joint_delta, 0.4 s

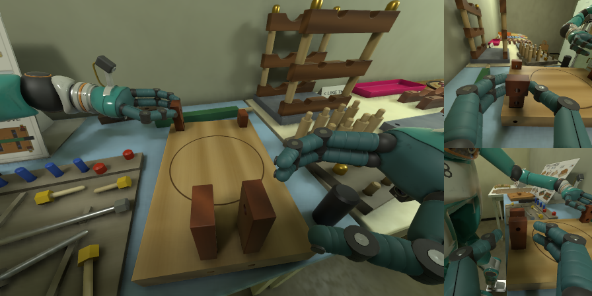R joints 28 71 -51 124 145 -37 -9, 270 -76 124, -9 97 -22, 99 10 3, 51, tips 0 -35 145, 12 33 146, -12 33 146. L joints 43 48 -40 74 142 -58 -5, 512 115 95, 11 -98 -19, -99 -11 0, 31, tips 0 23 144, 12 -25 146, -12 -25 147. Torso joints 480. Base. Head 0 40. Camera 193 0 245, 77 0 -64, 0 -100 0

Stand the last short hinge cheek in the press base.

R501500500499500499501501t500500500i500500500m500500500 L491477502466494492474485t500464482i500531486m500533485 B500500500 E500500
